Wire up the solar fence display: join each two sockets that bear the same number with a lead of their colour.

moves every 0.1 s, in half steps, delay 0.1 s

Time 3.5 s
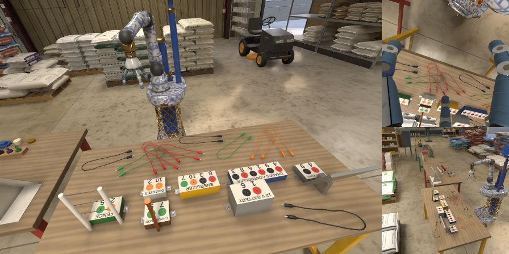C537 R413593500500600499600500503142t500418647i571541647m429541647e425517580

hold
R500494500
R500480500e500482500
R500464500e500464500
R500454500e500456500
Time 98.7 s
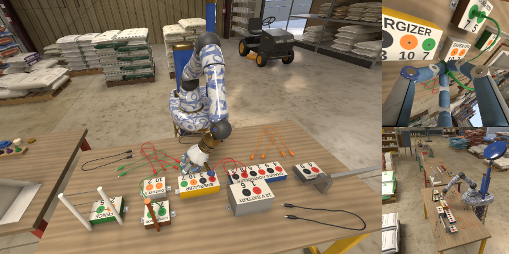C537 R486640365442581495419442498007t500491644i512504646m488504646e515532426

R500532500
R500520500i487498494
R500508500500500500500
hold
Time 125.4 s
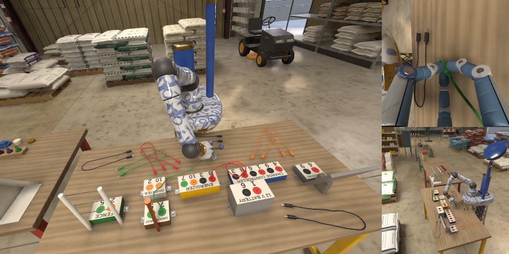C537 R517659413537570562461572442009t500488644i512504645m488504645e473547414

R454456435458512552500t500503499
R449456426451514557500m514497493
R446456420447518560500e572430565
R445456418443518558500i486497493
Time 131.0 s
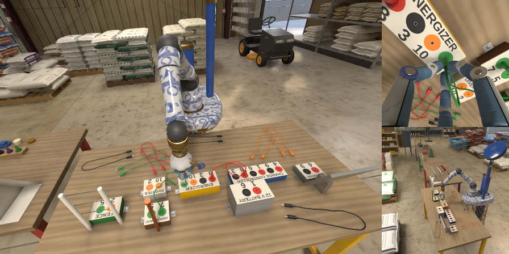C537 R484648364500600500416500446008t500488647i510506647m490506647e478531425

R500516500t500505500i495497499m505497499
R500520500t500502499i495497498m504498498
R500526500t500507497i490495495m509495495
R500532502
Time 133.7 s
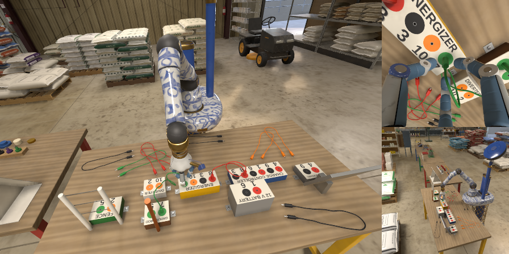C537 R484649364500600500416500446033t500475647i521513647m479513647e478532424

R504450499500498500500
R514448489500492500500
R532454476502484498500
R556472458502472498500
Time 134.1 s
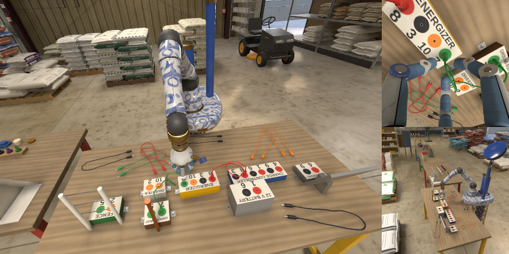C537 R487639363501600500418500443033t500475647i521513647m479513647e479528428

R575488443499462496500
R592500432499458496500e520550450
R599506426499454494500
R601508426499456494500
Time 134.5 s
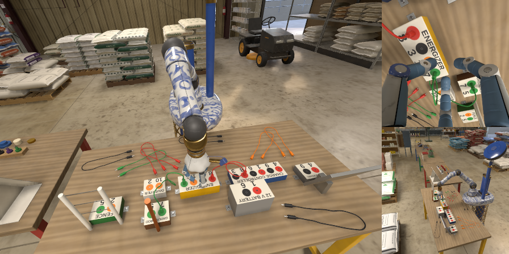C537 R504636350503600501437503422033t500475647i521513647m479513647e483534421

R601508426497458494500
R594506431497464496500
R583506437497472496500
R561506453497482496500
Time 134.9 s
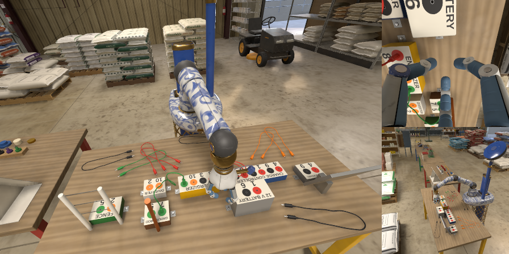C537 R525638335506600502463504407033t500475647i521513647m479513647e493551409

R538504471498490498500
R518500487
hold
hold
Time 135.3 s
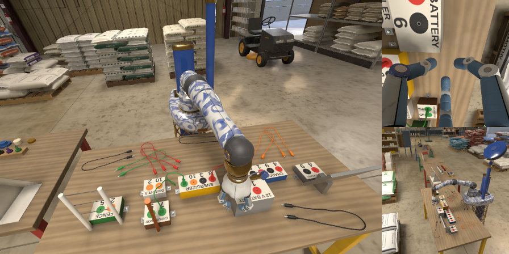C537 R533638330506600502469504405033t500475647i521513647m479513647e502563405

hold
hold
hold
B501506500
B503517500
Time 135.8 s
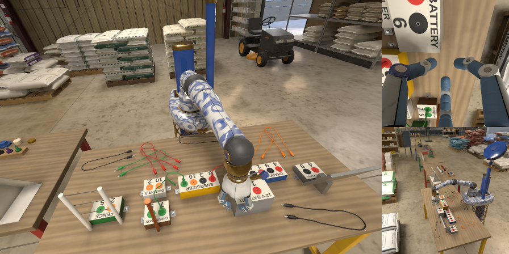C537 R533638330507600502469504405033t500475647i521513647m479513647e502563405

R504500499 B505528500
R504500499500498500500 B506538500
B507546500
B508552500
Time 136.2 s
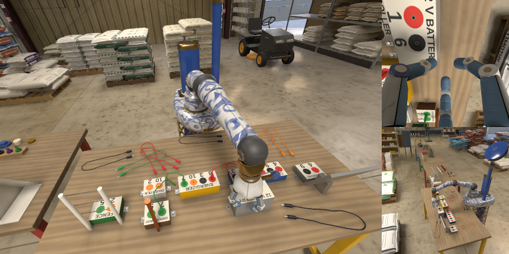C537 R543638330507600502470504405033t500475647i521513647m479513647e513563405

B509555500
B509555500
B508552500
B507547500
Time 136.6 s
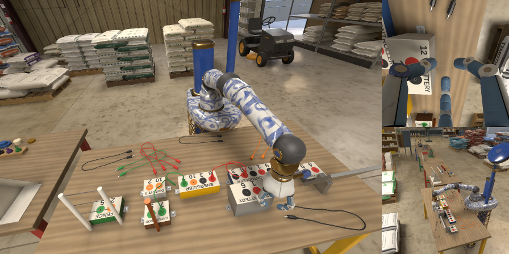C537 R567638330507600502470504405033t500475647i521513647m479513647e536563405

B506539500
B505530500
B503518500
B502507500
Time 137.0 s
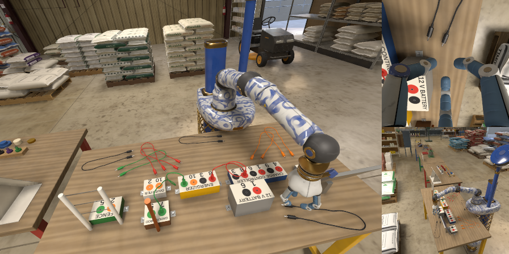C537 R585638330507600502470504405033t500475647i521513647m479513647e554563405

hold
hold
hold
R502502502
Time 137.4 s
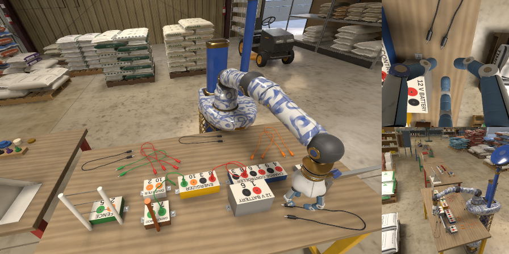C537 R586638329507600502470504405033t500475647i521513647m479513647e555563405

R502512500
R506526501
R511546502500498500500
R515560504
